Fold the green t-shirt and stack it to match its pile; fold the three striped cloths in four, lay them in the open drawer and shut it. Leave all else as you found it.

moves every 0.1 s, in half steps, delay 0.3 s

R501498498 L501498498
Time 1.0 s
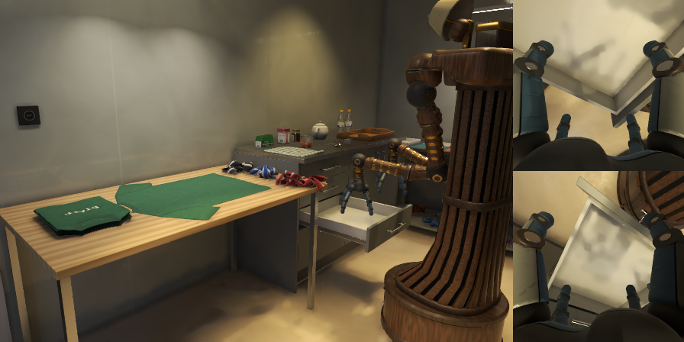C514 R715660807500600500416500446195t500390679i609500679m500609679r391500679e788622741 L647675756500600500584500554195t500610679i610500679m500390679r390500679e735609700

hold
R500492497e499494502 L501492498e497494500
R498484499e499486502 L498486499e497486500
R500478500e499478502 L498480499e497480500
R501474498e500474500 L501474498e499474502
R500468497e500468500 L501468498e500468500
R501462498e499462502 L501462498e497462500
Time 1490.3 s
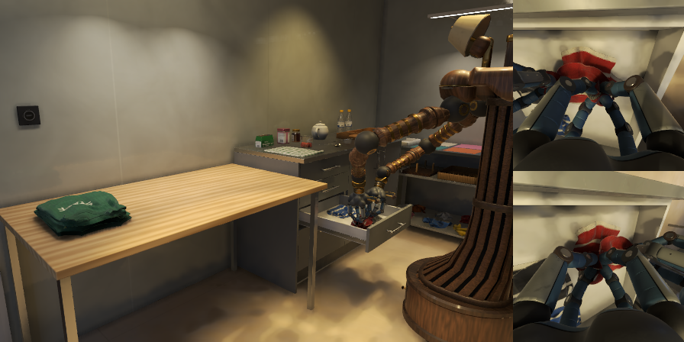C514 R673692772465586464407464506009t500484674i514498673m501513672r487498672e786597844 L654692755514598514503514401009t500516675i513502672m500488672r487502672e628564661

R498490503 L496490502
hold
R503498500
hold
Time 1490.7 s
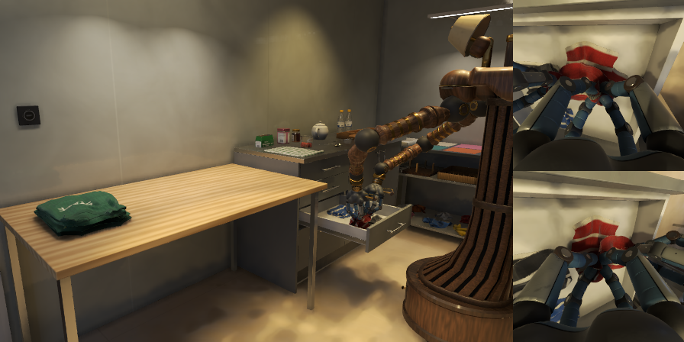C514 R671688774467588466406466505009t500484674i514498673m501513672r487498672e782594845 L652688757517597518503517402009t500516675i513502672m500488672r487502672e627561659

hold
R499476502502500497500e484482508 L501476498502500497500
R498452503505500496500e478468514 L498452499506500495500
R498444503505500496500e480466515 L497444500507500493500
R498446503503500495500 L498446499507500493500
R497446505505500493500 L500446500506500495500
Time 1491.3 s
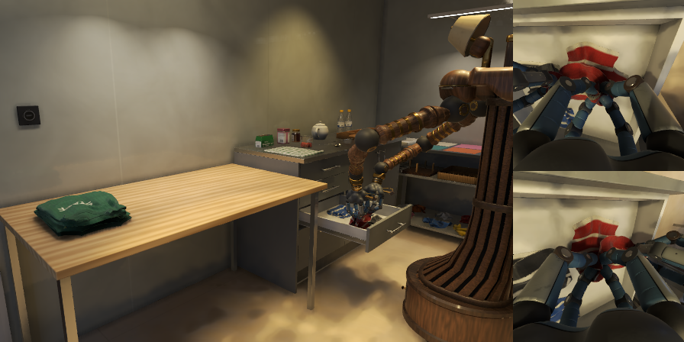C514 R671687774467588467406467505009t500484674i514498673m501513672r487498672e781592846 L652688757517597518503518402009t500516675i513502672m500488672r487502672e627560658

R497444505506500495500 L497446500505500493500
R498446503505498496500 L497446500506500492500
R498446503503500495500e477466511 L498446499507500493500e501476478
R500448503502500497500e482466512 L502448497
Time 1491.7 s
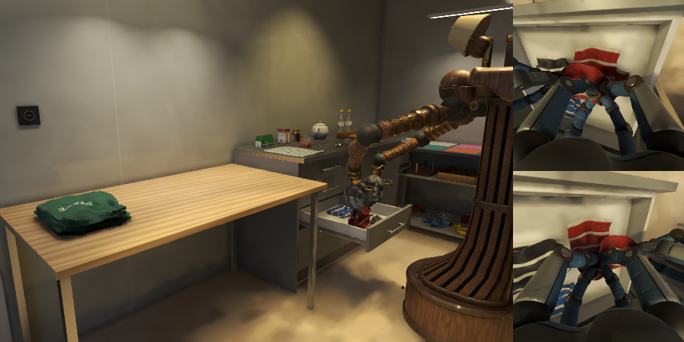C514 R670674775471591470405471504009t500485674i514498673m501513672r487498672e777585849 L651674757522595524505523403009t500516675i513502672m499488672r487502672e627554651

R504450498e493476510 L504450498
R507452497e497480510 L504452498
R507452497e496478509 L507452497
R505452496e496478509 L505450496
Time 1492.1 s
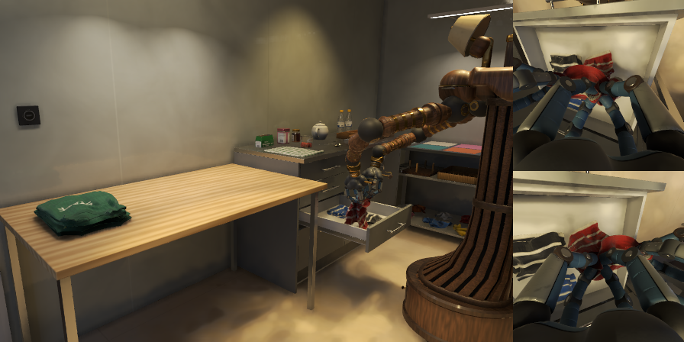C514 R669662776474593473404473502009t500485674i514498673m501513672r487498672e773578852 L651663757526593527505527404009t500516675i513502672m499488672r487502672e627547646

R505452496e494478508 L506450495
R507452497 L503452495
R507450497 L505452496
R505452496 L505452496
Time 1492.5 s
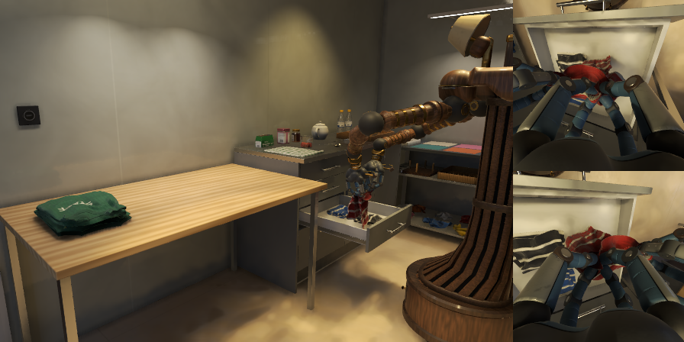C514 R670651775474593473404473502009t500485674i514498673m501513672r487498672e773573854 L652652756526593527505527404009t500516675i513502672m499488672r487502672e626540643

R507452497 L505450496
R506450499e494474508 L505450496e501470496
R507452497e493472507 L505450496e501468496
R505452496e493472507 L505452496e502474494
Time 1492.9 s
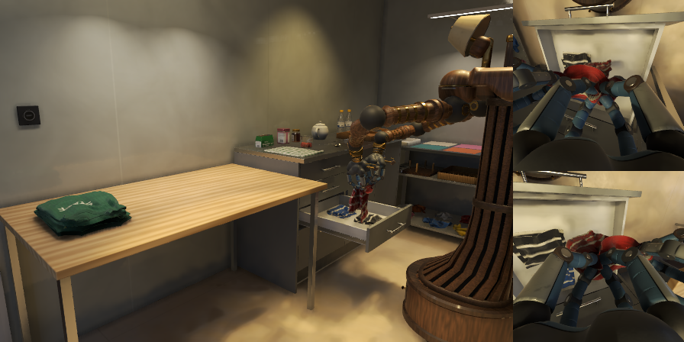C514 R671641774474593473404473502009t500485674i514498673m501513672r487498672e772568856 L652641755526593527506527404009t500516675i513502672m499488672r487502672e627534641

R505454496e494478505 L505454496e502478494
R505472496 L504472498
L503490500
hold
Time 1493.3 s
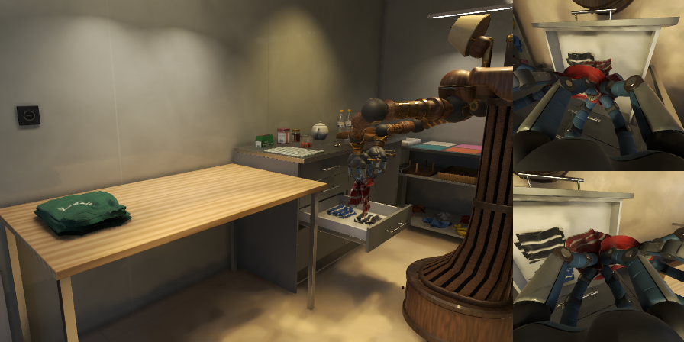C514 R672630774474593473404473502009t500485674i514498673m501513672r487498672e771562858 L653630754526593527506527404009t500516675i513502672m500488672r487502672e627526638

R503500502
hold
hold
R503498500
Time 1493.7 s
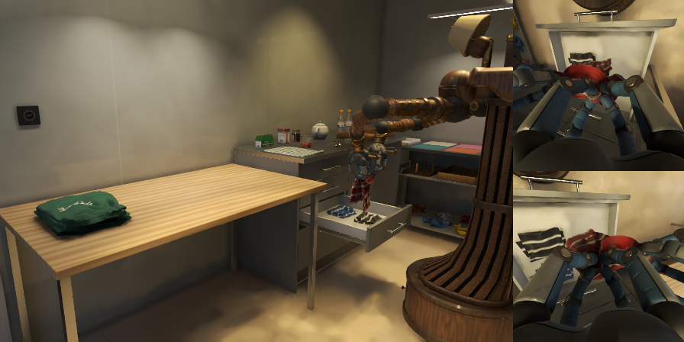C514 R672627773474593473404473502009t500485674i514498673m501513672r487498672e771561858 L653627754526593527506527404009t500516675i513502672m499488672r487502672e628525638

hold
hold
hold
hold
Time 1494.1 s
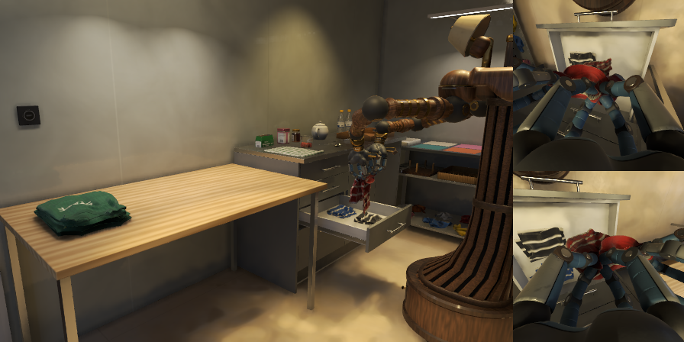C514 R672627774474593473404473502009t500485674i514498673m501513672r487498672e771561859 L653627754526593527506527404009t500516675i513502672m500488672r487502672e627525638

hold
hold
hold
hold
